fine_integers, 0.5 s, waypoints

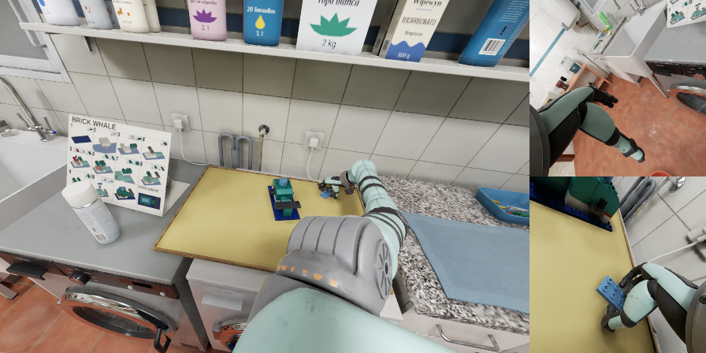R 41 -788 856, 0 0 -100, 92 -38 1, 21, tips 13 16 90, 14 63 91, 5 36 63. L 541 148 1094, 0 0 -100, -100 0 0, 81, tips 13 10 103, 18 -89 104, 3 -90 105. Base. Head -66 36. Camera 69 -81 1431, 28 -74 -61, -91 -41 7
4104,-78819,85637,26054,17459,21,2123,1345,1591,9036,1366,6307,9092,503,3641,6256,54058,14821,109441,22210,-22205,-35,8060,1268,1030,10332,1784,-8903,10426,342,-8952,10525,0,0,0,-11501,6292

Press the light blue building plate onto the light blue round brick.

4031,-78770,85430,26073,17484,4,1260,1372,1986,9044,1381,5762,9193,493,3655,6283,54057,14806,109467,22206,-22200,-31,8060,1268,1030,10332,1784,-8902,10426,342,-8952,10525,-3,-2,-3,-11498,6292
